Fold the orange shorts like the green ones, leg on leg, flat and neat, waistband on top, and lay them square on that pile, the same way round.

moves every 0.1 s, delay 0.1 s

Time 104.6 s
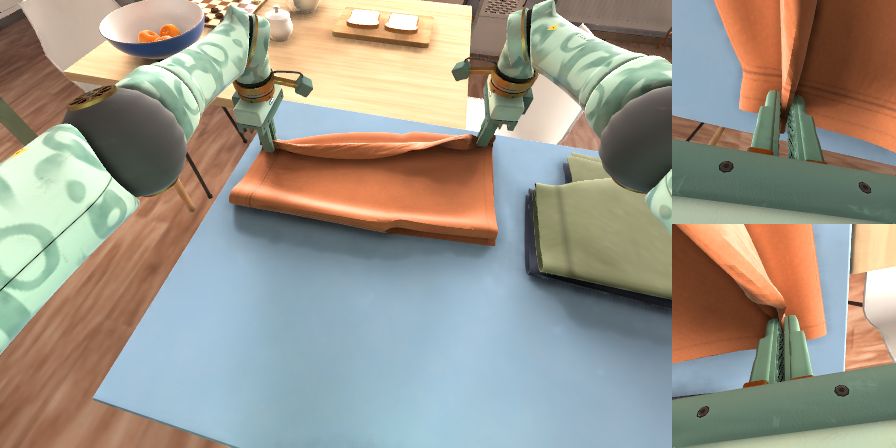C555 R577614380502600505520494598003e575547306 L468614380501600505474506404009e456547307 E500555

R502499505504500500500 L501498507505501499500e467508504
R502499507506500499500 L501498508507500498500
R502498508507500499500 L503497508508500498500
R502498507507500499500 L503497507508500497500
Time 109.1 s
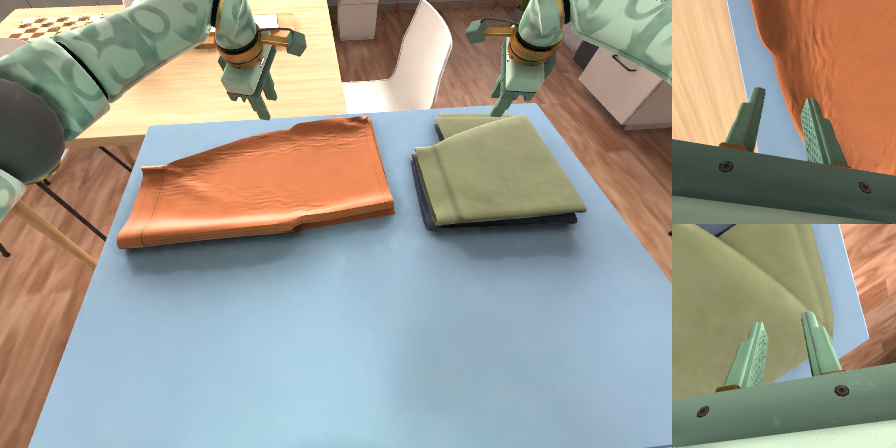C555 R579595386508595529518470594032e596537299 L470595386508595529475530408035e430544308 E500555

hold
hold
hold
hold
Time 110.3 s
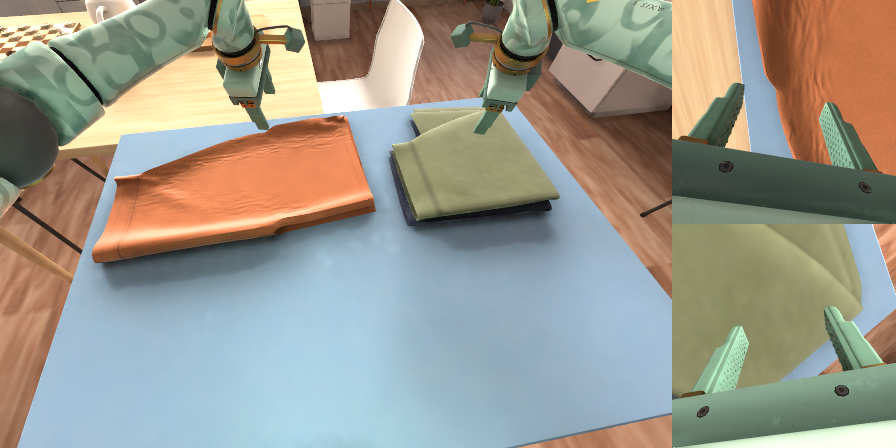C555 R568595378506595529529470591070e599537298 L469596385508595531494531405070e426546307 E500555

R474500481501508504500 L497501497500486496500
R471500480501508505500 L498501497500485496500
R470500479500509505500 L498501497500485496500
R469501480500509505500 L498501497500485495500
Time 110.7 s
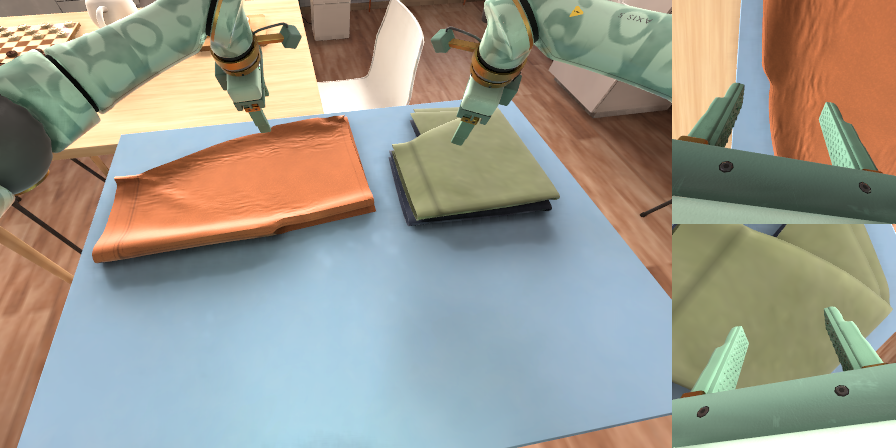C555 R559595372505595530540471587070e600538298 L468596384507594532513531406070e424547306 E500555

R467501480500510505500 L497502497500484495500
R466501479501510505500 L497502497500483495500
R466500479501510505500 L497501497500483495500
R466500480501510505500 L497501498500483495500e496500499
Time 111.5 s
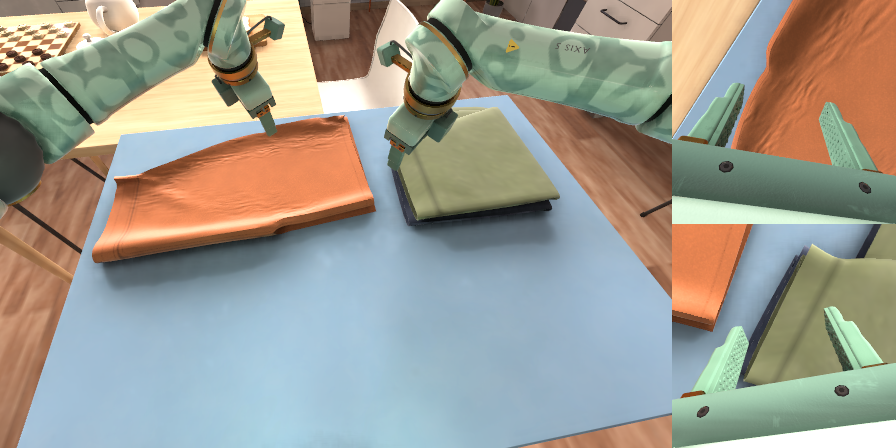C555 R529596354500595531569478569070e591541302 L466598382503594535562525426070e421550305 E500555

R464501482501511505500 L498503499500482495500
R464501483501510505500 L497503499500482495500e499497500
R465501484501510506500 L498503499500482495500
R465501485501510506500e476500506 L498502499501483495500
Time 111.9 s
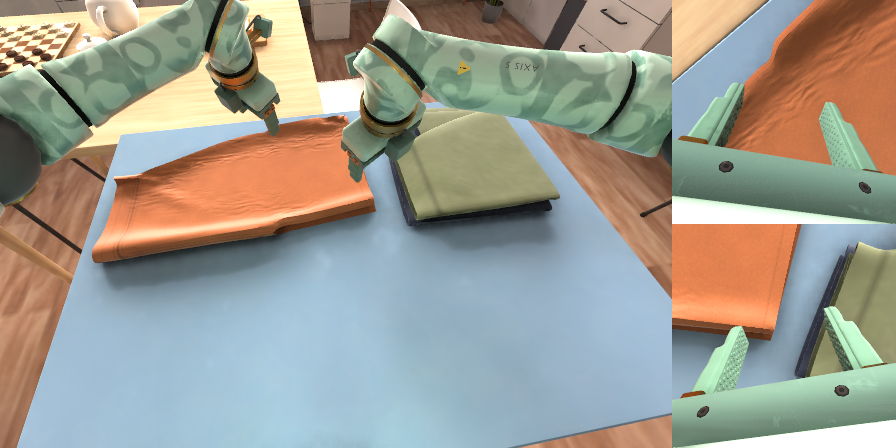C555 R514596348499595532580482557070e581543305 L465600382501594535581520445070e420549305 E500555

R466502485501510505500e474494506 L499503499500483495500
R466501487501510504500e473492505 L498503500500483495500e501499500
R467501487501510505500e473497504 L498502500500484495500
R468501488501509505500e474496503 L498502499500484496500e500496501
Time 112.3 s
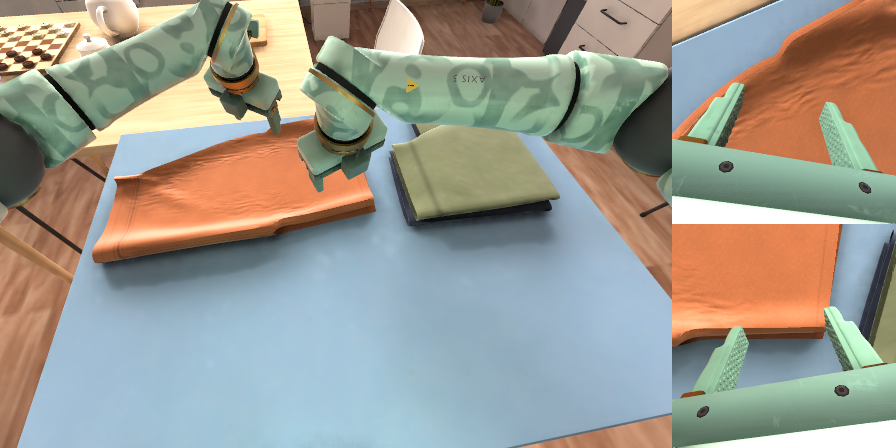C555 R499597342497594534589487544070e570541307 L464601382499593535593514467070e421550305 E500555

R470502489501509505500e474497502 L499503499500485496500
R471502490501509504500e474498500 L499502500500486496500
R472505490501508504500e474498500 L499503499500486496500
R473507491501508504500e475501499 L499502500500486496500e502496501
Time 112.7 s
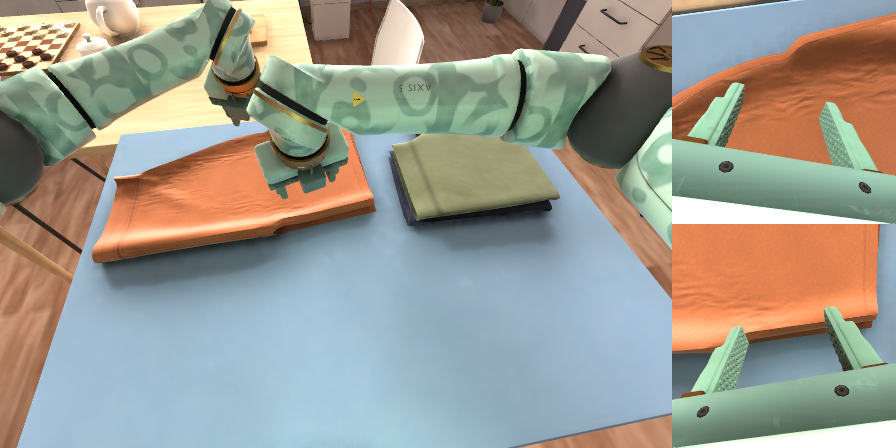C555 R487598338496594535595492531070e559540308 L463603382497594535599508488070e422550305 E500555

R474509492501507504500e477505498 L500503500500487496500
R476509493501506504500e478504497 L500501501500489497500
R478510494501506504500e479502497 L499503499500490497500
R481508495501506503500 L499502500500490497500
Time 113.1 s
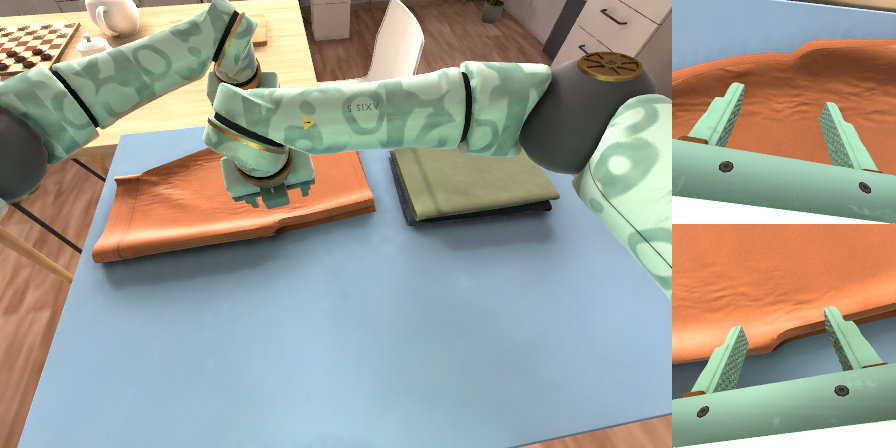C555 R477602335495593536597497522070e552541307 L463604382496594534600503504070e423549306 E500555

R484507495500505502500 L499502500500492498500
R490504496500503502500 L500500500500495499500
hold
hold
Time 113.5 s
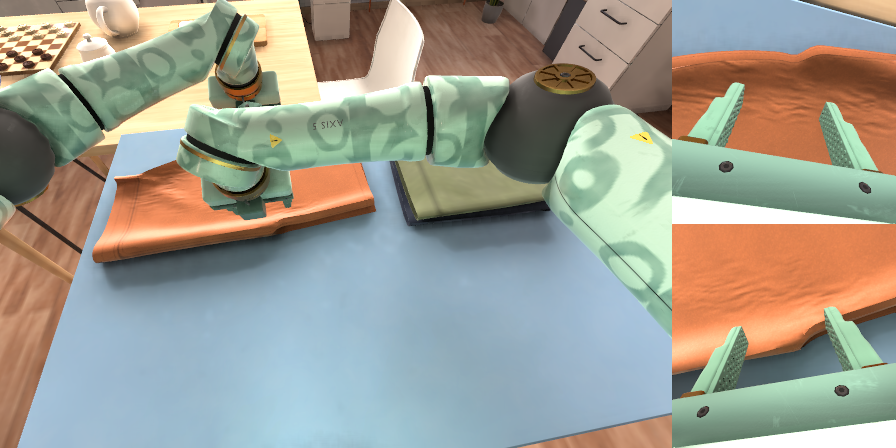C555 R471605333494593537599500515070e545543306 L463605383495594533599500516070e423550306 E500555

hold
R500503501 L500503500
R500506502 L500507502
R500510502 L500511503
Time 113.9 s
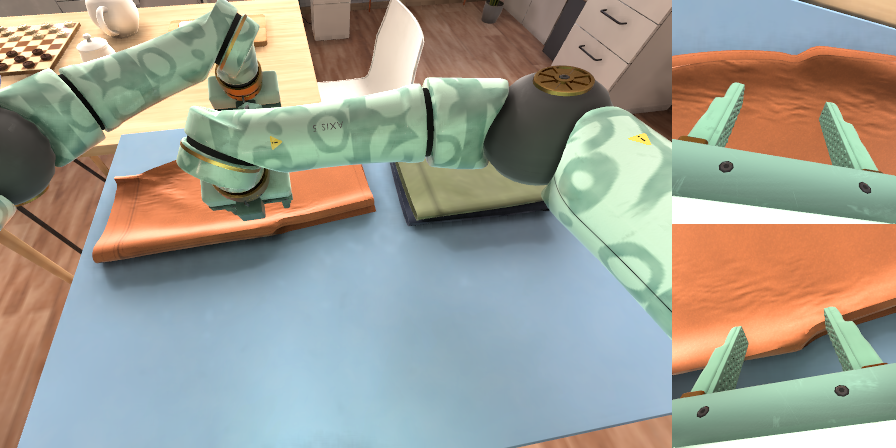C554 R471605333494593537599500515070e545543306 L463605383495594533599500516070e424550306 E500555

R500511502 L500512503501500500500
R500512502500499500500 L499512503
R500512503 L499512503
R500511503 L499510503
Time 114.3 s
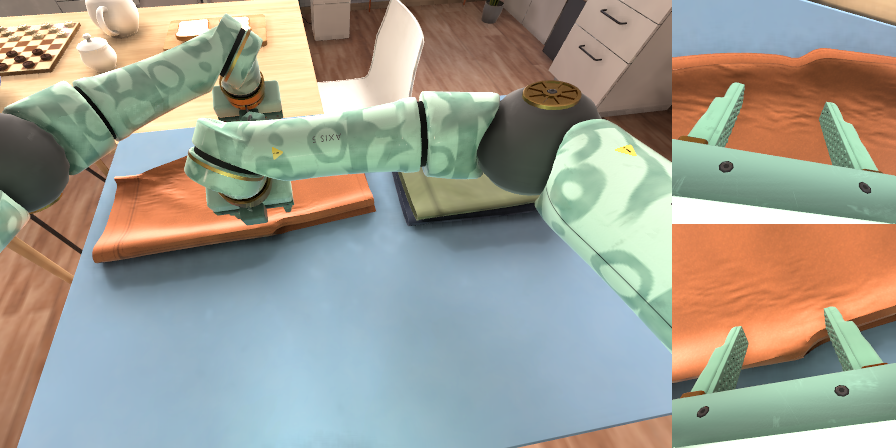C555 R471611335494593537599500516070e545547305 L463611384494594534599500516070e426553306 E500555

R500508502e497501499 L500509502
R500504501
L500501500
hold
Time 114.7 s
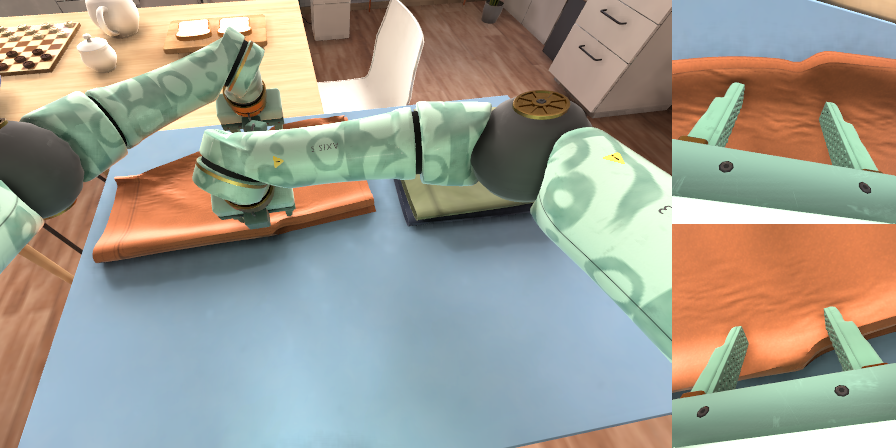C555 R470614336494593537599500516070e544548305 L463614385495594534599500516070e428555306 E500555

hold
hold
R500500500 L500500500
R500501501 L500501500
R500502501 L500503500
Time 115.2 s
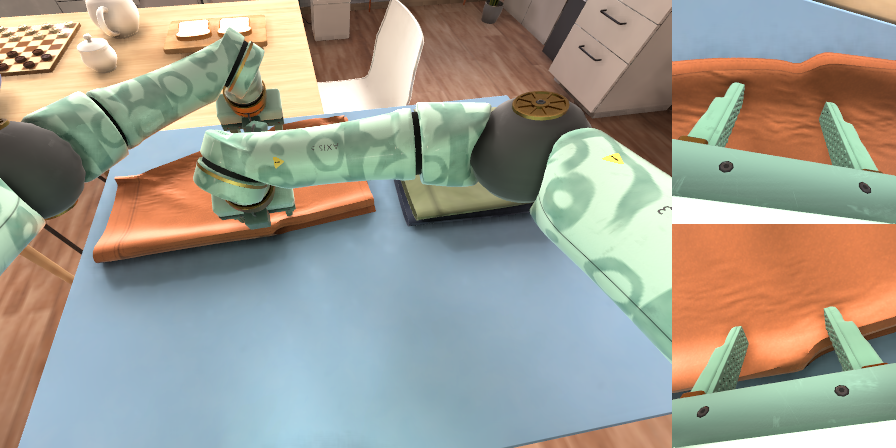C554 R470614336494593537599500516070e544548305 L462615386495594534599500516070e428555306 E500555

R500502500 L500503501
R500502500 L500503501
R500502500 L500502501
R499502501 L500502500
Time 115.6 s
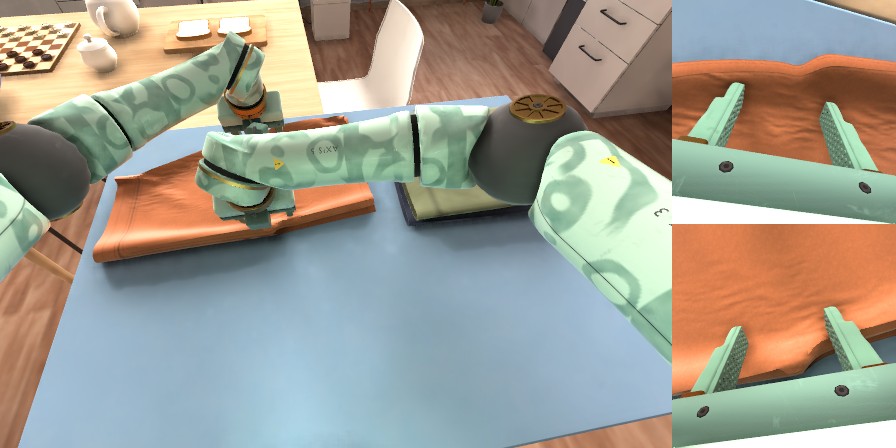C555 R470615336494593537599500516070e544549305 L462616386495594534599500516070e429555306 E500555

R499502501 L500502500
R500502500 L500503501
R500502500 L500503501
R500502500 L500503501
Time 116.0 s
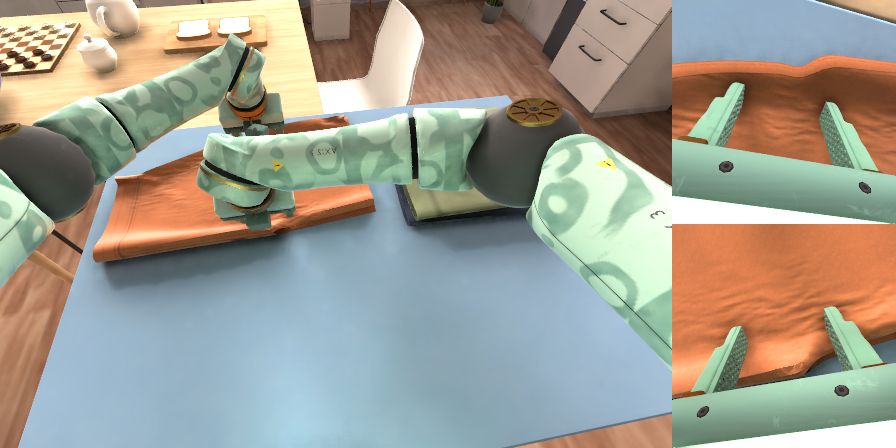C554 R470616337494593537599500516070e543550305 L462617387495594534599500516070e430556306 E500555

hold
hold
R500502501500500499490 L499503500500500500490
R500502501500500499490 L499503500500500500490
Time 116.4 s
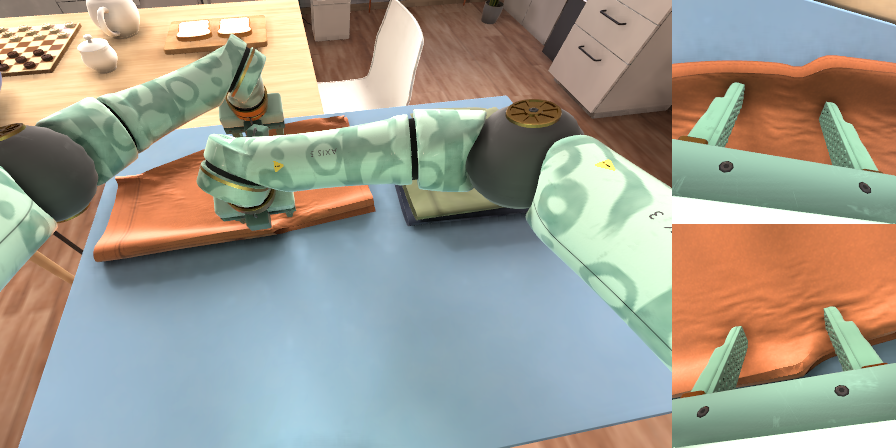C554 R470616337494593537599500516066e543550305 L462617387494594534599500516070e430556306 E500555

R500502500500500500497 L499503500500500500497
R501502500500500500500
hold
R501503501
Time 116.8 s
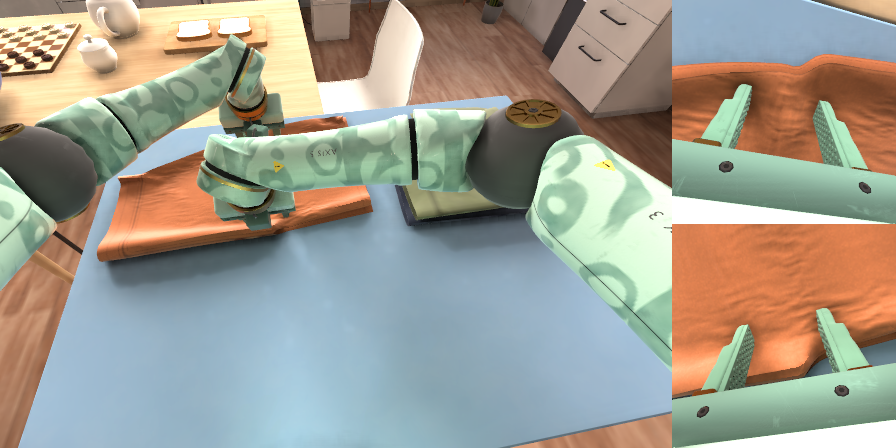C554 R470616337493593537599500516058e543550305 L462617387494594534599500515057e430556306 E500555

hold
L500504500
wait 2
R500503501500500499490 L499504500500500500490
R500503500500500499490
L499503500499500499496
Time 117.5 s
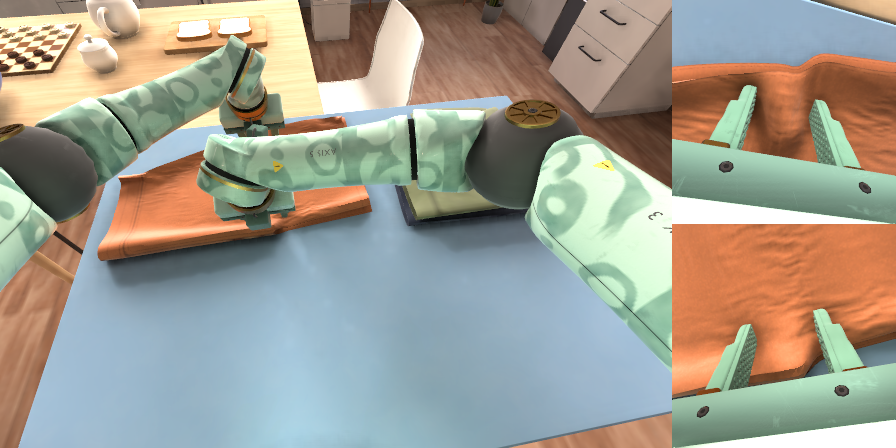C554 R470616337494593537599500516048e543550305 L462617387494594535599500515048e430556306 E500555

R501503500500500499497
L500504500500500500500
hold
hold
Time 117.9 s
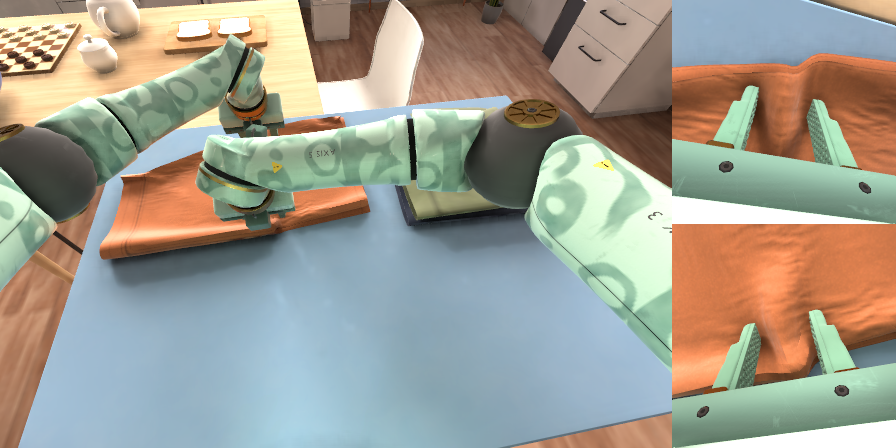C554 R470616337494592538599500516046e543550305 L462617387495594535599500515046e430556306 E500555

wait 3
R501503500499501500490 L499504500499500500490
hold
L500503500500500500497
R501503500500500499497
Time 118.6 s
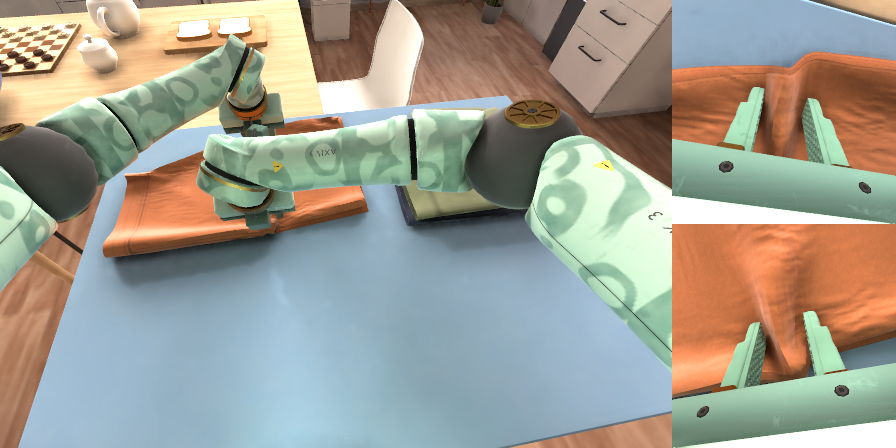C554 R470616337494593537599501516036e543550305 L462617387495594534599500515034e430556306 E500555

hold
L499504499
hold
hold
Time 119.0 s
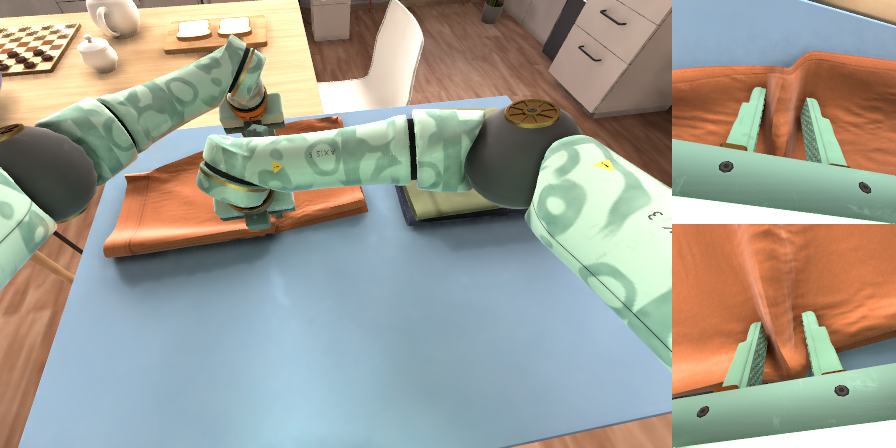C554 R470616337494592538599500516033e543550305 L462617387495594535599500515034e430556306 E500555

hold
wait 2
R501502500500500500490 L499504500499500500490
R501503500500500500490
hold
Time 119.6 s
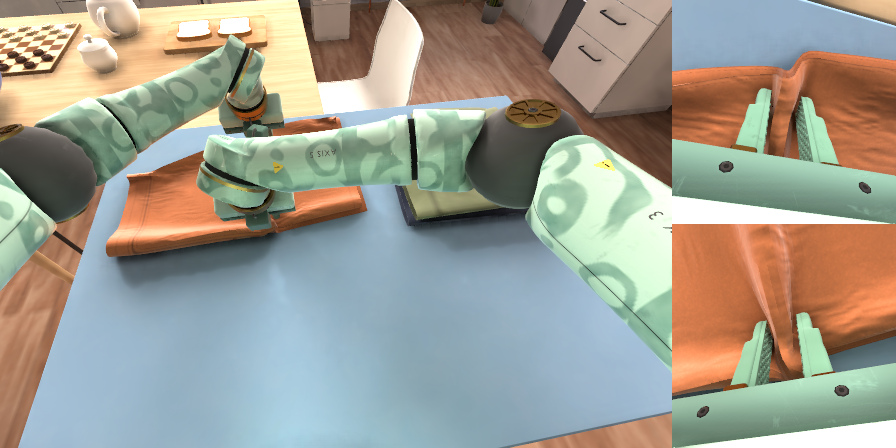C554 R470616337493592538599500516024e543550305 L462617387495594535599500515024e430556306 E500555

R500503500499500499500
L500503499
hold
L499504500
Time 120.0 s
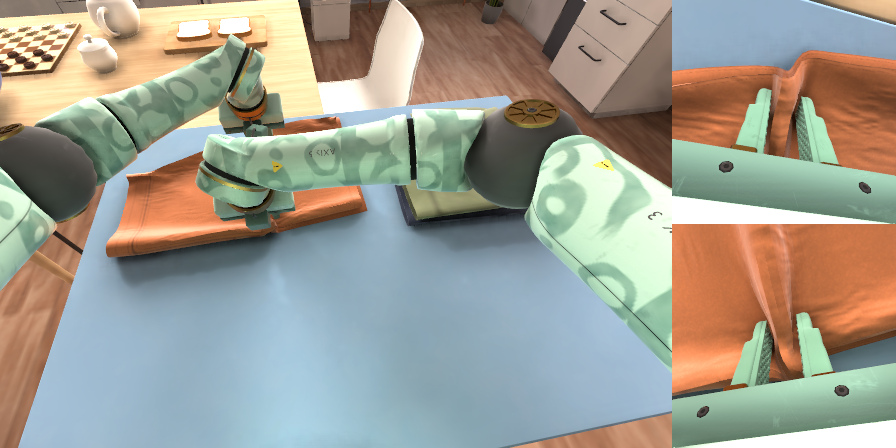C554 R470616337494593537599500516024e543550305 L462617387495594535599500515024e430556306 E500555

hold
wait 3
R501502500500500500490 L500504500500500500490
R501502500500500500490 L500504499500500500490
R500503500500500500490 L499504499499500500492
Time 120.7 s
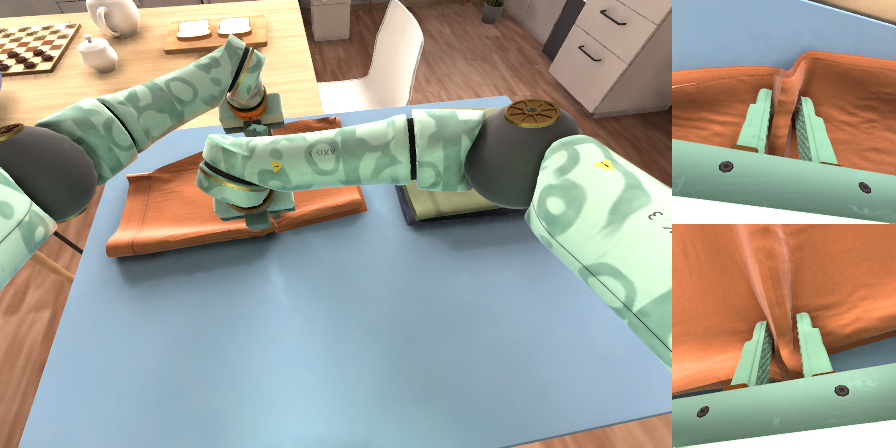C554 R470616337494593537599500516022e543550305 L462617387495594535599500515015e430556306 E500555

R500503500499500500492 L499504500499500500492
R500503500499500500493 L499504500500500500494
R500504500499500500495 L499504500500500500494
R500504499500500499495 L499504500499500500495
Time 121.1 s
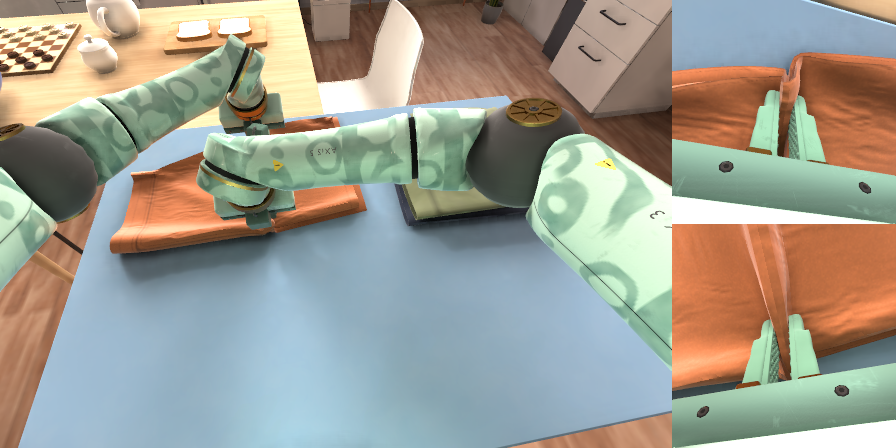C554 R470616337494592538599500516011e543549305 L462617387495594535599500515010e429556306 E500555

R500504499500500500495
R500504499499500500500 L499503500
L499503500500500500500
hold
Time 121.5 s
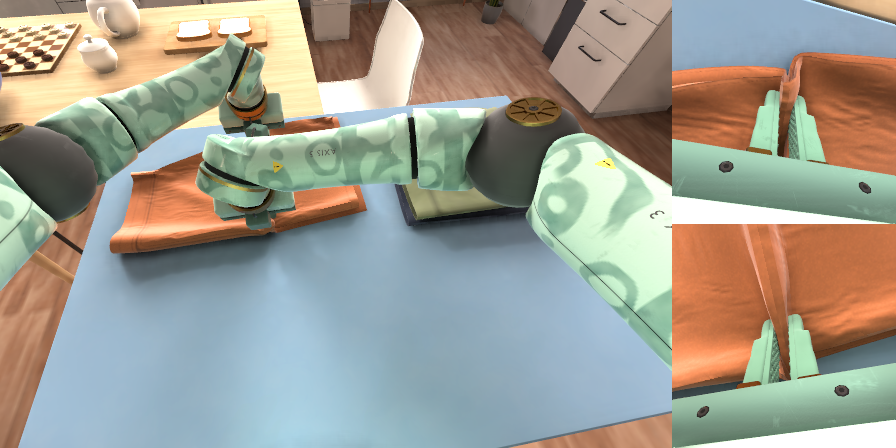C554 R470616337494592538599500516010e543549305 L462617387495594534599500515010e430556306 E500555

R500503499
hold
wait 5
R500498499 L499498500
R500493499498501500500 L499492500499499500500
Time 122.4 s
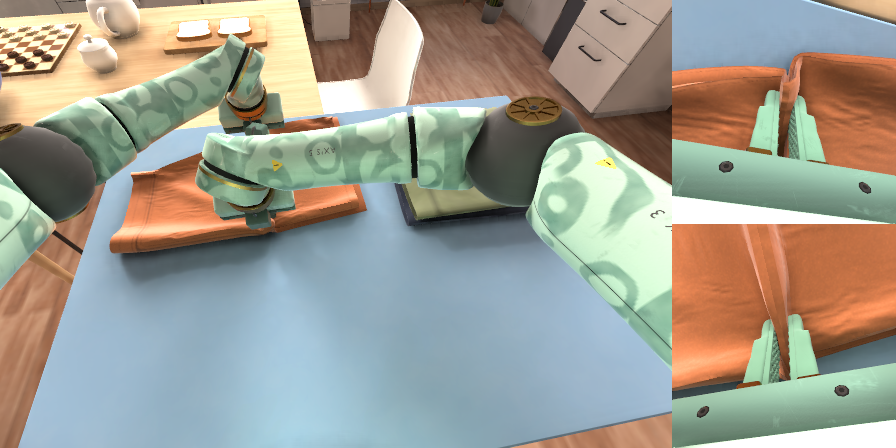C554 R470615337494592538599500516010e543549305 L462617387495594534599500515010e429556306 E500555

R500489499 L499487500
R500485499 L500483500
R500482499 L500480499
R500481499 L500479499
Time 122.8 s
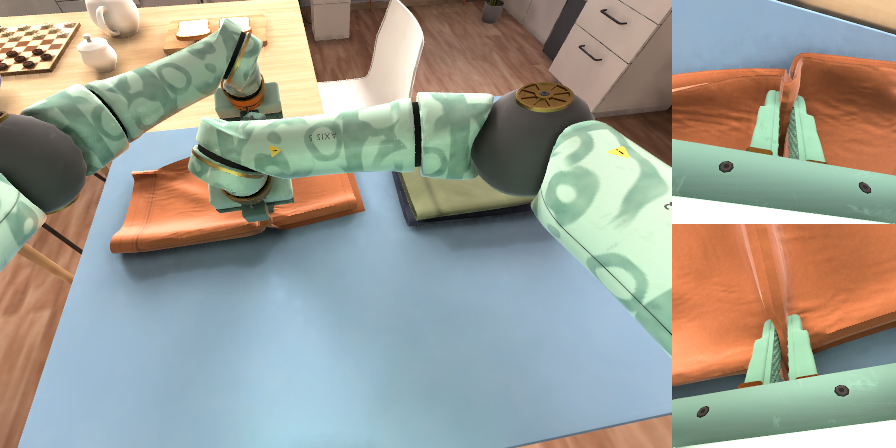C555 R470610337494593536599500515009e544545305 L462610387495594534599500516009e428552306 E500555

R500479499 L500478500501500500500
R500478499 L500477500
R500477499 L500476499501500501500
R500476499 L500475499
